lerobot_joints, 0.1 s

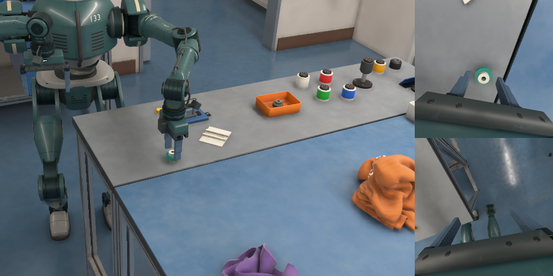R joints 112 38 -90 109 -69 97 -108, 397 -128 163, 0 0 -100, 0 -100 0, 110. L joints 97 22 -105 50 103 -85 -54, 621 217 37, 0 1 -100, 99 17 0, 56. Torso joints 258. Base. Camera 1921 -154 954, -79 29 -54, 30 95 7
{"right_j1.pos": 112.1, "right_j2.pos": 38.1, "right_j3.pos": -90.5, "right_j4.pos": 109.1, "right_j5.pos": -69.2, "right_j6.pos": 96.6, "right_j7.pos": -107.9, "right_grip.pos": 100, "left_j1.pos": 97.3, "left_j2.pos": 22.4, "left_j3.pos": -105.0, "left_j4.pos": 49.8, "left_j5.pos": 102.6, "left_j6.pos": -85.2, "left_j7.pos": -54.1, "left_grip.pos": 51, "t1.pos": 258.1, "forward.pos": 0.0, "left.pos": 0.0, "turn_left.pos": 0.0}

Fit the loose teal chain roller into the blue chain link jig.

{"right_j1.pos": 112.1, "right_j2.pos": 38.1, "right_j3.pos": -90.5, "right_j4.pos": 109.1, "right_j5.pos": -69.1, "right_j6.pos": 96.6, "right_j7.pos": -107.8, "right_grip.pos": 100, "left_j1.pos": 95.6, "left_j2.pos": 22.6, "left_j3.pos": -104.9, "left_j4.pos": 50.3, "left_j5.pos": 101.8, "left_j6.pos": -83.7, "left_j7.pos": -53.7, "left_grip.pos": 51, "t1.pos": 258.2, "forward.pos": 0.1, "left.pos": 0.0, "turn_left.pos": 0.0}
